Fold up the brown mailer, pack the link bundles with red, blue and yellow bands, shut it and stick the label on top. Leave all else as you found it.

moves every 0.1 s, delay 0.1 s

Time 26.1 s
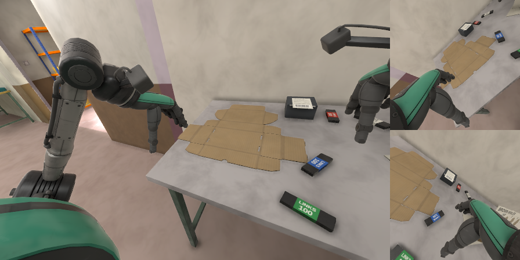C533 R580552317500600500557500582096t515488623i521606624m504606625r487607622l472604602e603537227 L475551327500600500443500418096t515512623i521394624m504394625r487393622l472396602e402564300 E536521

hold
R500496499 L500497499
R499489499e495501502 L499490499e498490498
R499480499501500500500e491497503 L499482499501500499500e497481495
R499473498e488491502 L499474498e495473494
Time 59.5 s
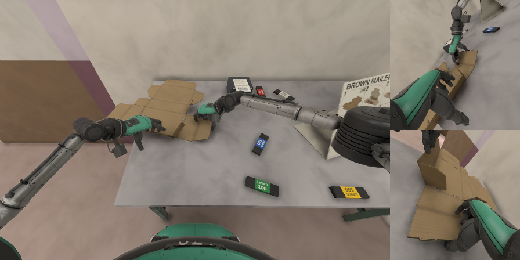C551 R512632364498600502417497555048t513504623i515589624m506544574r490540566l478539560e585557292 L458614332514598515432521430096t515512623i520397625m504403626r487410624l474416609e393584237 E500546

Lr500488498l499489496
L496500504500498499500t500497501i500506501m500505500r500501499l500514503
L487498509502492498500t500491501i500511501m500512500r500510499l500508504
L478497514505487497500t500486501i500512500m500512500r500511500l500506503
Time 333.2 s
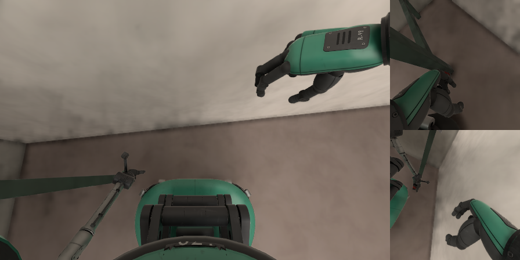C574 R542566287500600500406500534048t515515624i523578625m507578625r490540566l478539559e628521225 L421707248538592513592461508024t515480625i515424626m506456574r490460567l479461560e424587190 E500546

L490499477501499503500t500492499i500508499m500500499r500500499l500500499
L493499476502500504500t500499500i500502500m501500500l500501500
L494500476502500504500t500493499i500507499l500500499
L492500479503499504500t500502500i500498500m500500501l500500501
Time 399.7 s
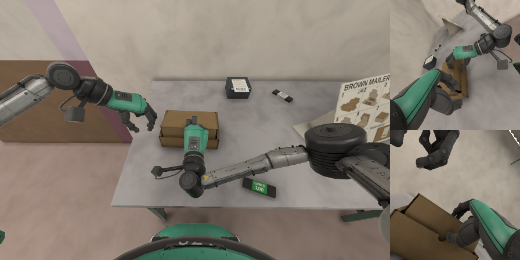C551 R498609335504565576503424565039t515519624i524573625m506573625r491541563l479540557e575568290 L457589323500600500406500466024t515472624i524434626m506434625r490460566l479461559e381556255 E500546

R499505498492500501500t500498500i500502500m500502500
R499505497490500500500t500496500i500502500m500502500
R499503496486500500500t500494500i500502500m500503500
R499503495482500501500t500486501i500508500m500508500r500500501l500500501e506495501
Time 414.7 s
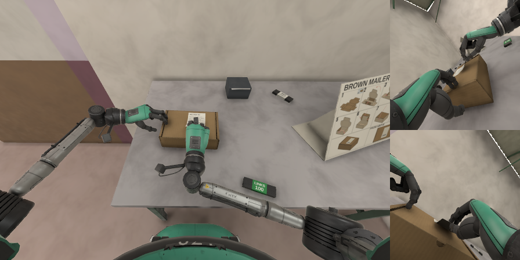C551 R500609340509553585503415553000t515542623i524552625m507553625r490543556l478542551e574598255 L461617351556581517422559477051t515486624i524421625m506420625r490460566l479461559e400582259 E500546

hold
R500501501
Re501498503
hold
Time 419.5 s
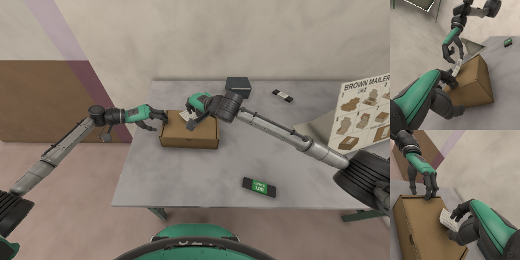C551 R501604352493597525442476578026t515526625i524567625m506567625r490540566l479539559e591573278 L461616351556581517422559477050t515486624i524421625m506421625r490460566l479461559e400582259 E500546

R500516519485487495500
hold
Rt500500499
R501500500t500501499
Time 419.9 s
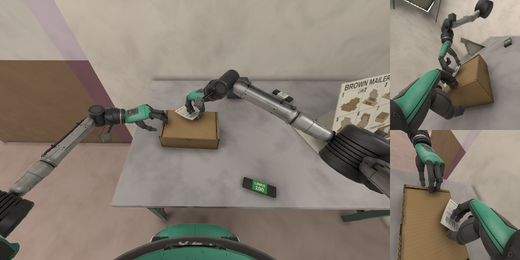C551 R501610359498600502427497568027t515525625i524567625m506567625r490540566l479540559e584566287 L461616351556581517422559477050t515486624i524421625m506420626r490460566l479461559e400582259 E500546

hold
hold
hold
hold
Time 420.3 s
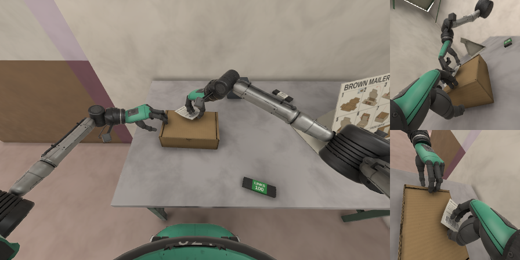C551 R501610359498600503427497568026t515526624i524567625m506567625r490540566l479540559e584566287 L461616351556581517422559477050t515486624i524421625m506421626r490460566l479461559e400582259 E500546

R499500502t500503500i500498500m500497500 Lm500505499
R498499503t500505500i500496500m500495500
R497498504m500495500
R496498503t500504500i500496500m500495500
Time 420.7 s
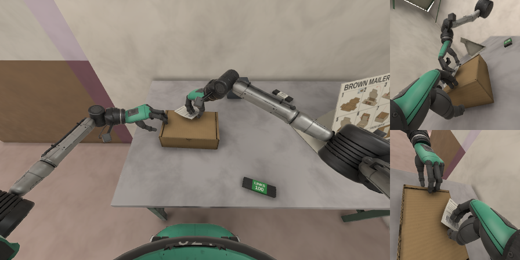C551 R501610360498600503427497568019t515529624i524564625m506563625r490540566l479540559e583566288 L461617351556581517422559477050t515486624i524421625m506420625r490460566l479461559e400582259 E500546

R496499503t500504500i500496500m500495500
R497499503t500504500i500496500m500495500
Rt500504500i499496500m500495500
Rt499504500i499496500m500495500
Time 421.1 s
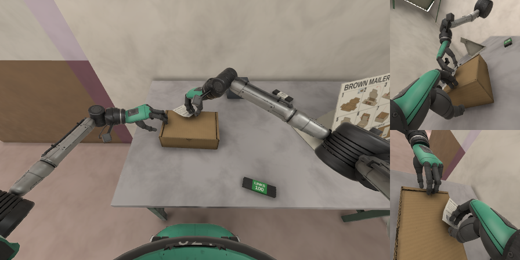C551 R499609361498600503427497568009t516534624i524559625m506557625r490540566l479540559e581566288 L461617351556581517422559477050t515486624i524421625m507420625r490460566l479461559e400582259 E500546

Rt499504500i500496500m500495500
Rt500505500i500496500m500499500
Rt500501499i500495500
R500499500i500495500
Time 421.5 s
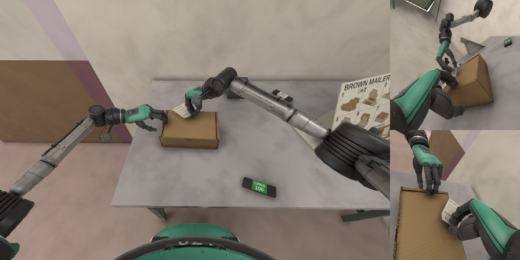C551 R499609361498600503427496568004t515536625i524554625m506555626r490540566l479540559e581566288 L461617351556581517422559477050t515486624i524421625m506420625r490460566l479461559e400582259 E500546

R500498500t500509498i499498499m500494498 Lm499506500
R500495500500501501500t500510498m500494498r500500498l500500498
R501492500502502501500r500500497
R501488500505504502500r500500497l500500497
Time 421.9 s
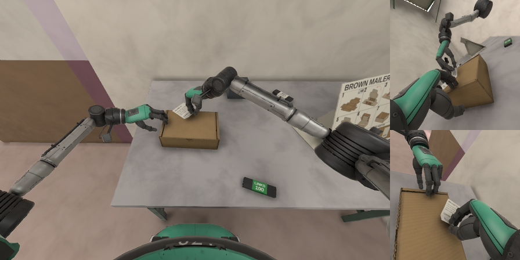C551 R499607361497600503428496569000t516539625i523553625m507554626r490540565l479540558e582566288 L461617351556581517422559477051t515486624i524421625m506420625r490460566l479461559e400582259 E500546

R500484499508507503500t500508497i499495498m499495498r500501497
R500480498510509504500i499494498l501501498
R500479497512511504500t500508497i499494498m500495498r500501498l501501498
R501482495513512504500t501510497r500501498
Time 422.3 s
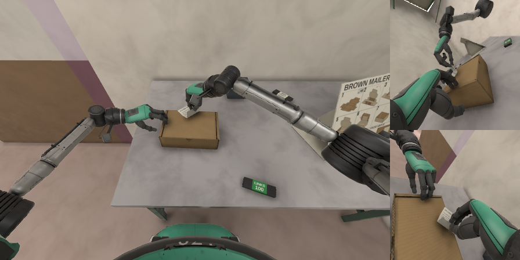C551 R499600361494599515435484575000t515540624i523553625m506552626r490541561l479540556e586567285 L461617351556581517422559477050t515486624i524421625m506421625r490460566l479461559e400582259 E500546

R501488492514512505500t501511496i499494498m500494497r500501498l500500498
R501493491514512505500t501512496r500501498
R500496490513512505500t501513495i499493497m499493496r500501498l500500498
R500498489513512505500t501515494r500501498l500501498
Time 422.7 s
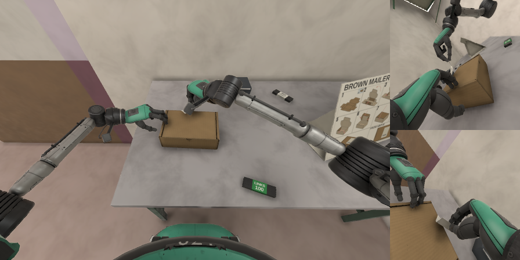C551 R500595358492593536450465579000t515541624i523552625m507552625r490542559l479540553e589573279 L461617351556581517422559477050t515486624i524421625m506421625r490460566l479461559e400582259 E500546

R500499489514512504500t501516494i498492497m499492496
R500499489514512504500e496518484
R500498490514512504500
R500498490514512505500r500500499l500500499
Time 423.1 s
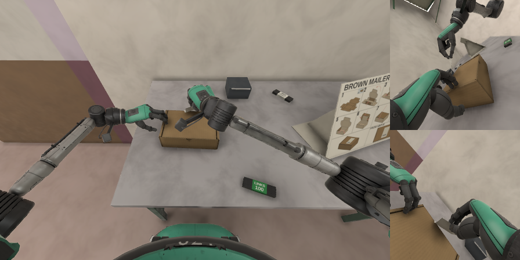C551 R500595354493584554467447578000t515541624i523552625m507552625r490543557l478541552e588581273 L461617351556581517422559477050t515486624i524421625m506421625r490460566l479461559e400582260 E500546

R500499489514512505500 Lm500505499
R500499489514512504500
R500499490514512504500
R500498490514512504500
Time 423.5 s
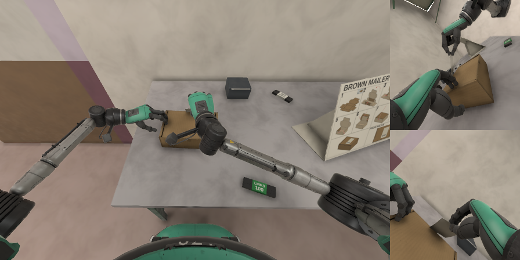C551 R500593350498572570483431570000t515541624i523552625m507552625r490543556l478541551e583589266 L461617351556581517422559477051t515486624i524421625m506420625r490460566l479461559e400582260 E500546

R500498490514512505500
R499498490514512505500
R500499491513512504500e484509496
R500500494508508502500
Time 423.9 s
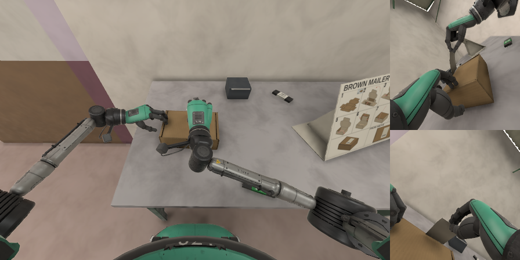C551 R500592346506557582499418557000t515541624i523552625m507552625r490543556l478541551e577594262 L461617351556581517422559477051t515486624i524421625m506420625r490460566l479461559e400582260 E500546

R500499499503503501500 Lm500506500
hold
R500500501
R500501500 L500502500t500497500i500502500m500503500
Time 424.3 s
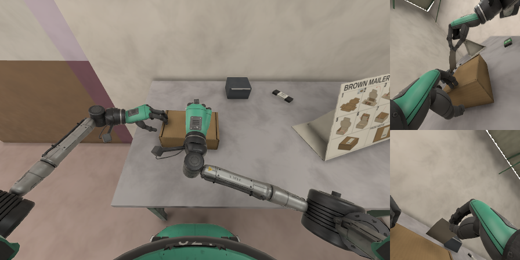C551 R500591345509553584503415553000t515541624i523552625m507552625r490543556l478541551e576594263 L461617351556581517422559477050t515486624i524421625m507420625r490460566l479461559e400582259 E500546

R499504499500498500500 L500495500t500492500i500508500m500501500
R498508497500496500500 L500487501499500502500t500495500i500505501
R498511495500495500500 L504481503499501505500t500493499i499503500m500505499r500500499l500500499
R498514494 L509481505498503508500t500492499i499502500m500507499r500500498l500499498
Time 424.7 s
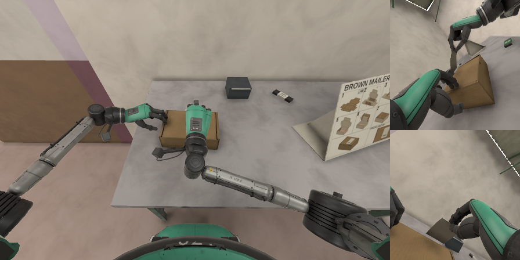C551 R500593344507553585502415553000t515541624i523552625m507552625r490543556l478541551e577594262 L461615351555582517422557476041t515480624i524427625m507422625r490460566l479461559e399581259 E500546

R499516494500498500500t502515494i498492496 L515484508497504512500t500500501i500503500m500501500r500500501l500500501
R499517494 L519487511497505515500t500498501i501504500m500504501r500500501
R500515493 L521489513497505517500t500498500i500504500m500504501l501500501
R500514492 L521489513497505518500i500503500
